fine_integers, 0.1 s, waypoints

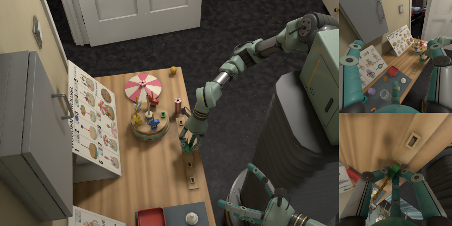R 466 -139 48, 31 32 -89, -95 12 -29, 10, tips 0 -21 150, 7 5 147, -8 5 148. L 424 251 451, 67 -70 -25, -61 -71 34, 142, tips 0 82 147, 71 -41 147, -71 -41 147. Base. Camera 649 609 1406, -8 -56 -82, -99 17 -2
46599,-13900,4804,-18257,19569,339,990,0,-2112,15026,713,462,14729,-777,498,14771,42401,25097,45111,20082,-4533,13361,14210,0,8202,14656,7109,-4105,14653,-7109,-4104,14653,0,0,0

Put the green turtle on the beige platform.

46608,-13918,6818,-18219,19560,309,0,0,-1137,14673,344,-356,14349,-373,-427,14268,42444,25096,45098,20081,-4544,13374,14210,0,8202,14656,7110,-4106,14652,-7110,-4105,14652,13,-24,0
